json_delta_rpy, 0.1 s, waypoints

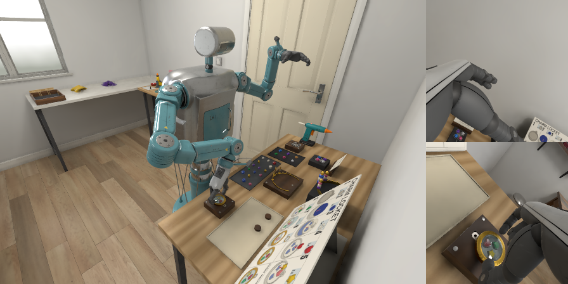R 400 -279 41, 0 0 -100, 8 -100 0, 33, tips 16 14 110, 15 79 110, 6 45 63. L 354 347 497, 45 -86 -24, -89 -46 -2, 96, tips 15 12 123, 21 -106 124, 4 -106 125. Base. Camera 783 -726 636, -59 64 -49, 73 68 0

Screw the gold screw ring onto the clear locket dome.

{"right": {"position": {"x": 0.7, "y": -0.7, "z": 9.2}, "rotation": {"roll": 0.0, "pitch": -0.1, "yaw": 21.5}, "grip": 0.38, "thumb": {"thumb_x": -0.4, "thumb_y": -1.8, "thumb_z": 3.2}, "index": {"index_x": 0.0, "index_y": 3.6, "index_z": 5.6}, "middle": {"middle_x": 0.0, "middle_y": -0.5, "middle_z": 3.0}}, "left": {"position": {"x": -0.4, "y": -0.1, "z": 0.4}, "rotation": {"roll": 0.0, "pitch": -0.1, "yaw": 0.1}}, "base": {"forward": 0.2, "left": 0.0, "turn_left": 0.0}}
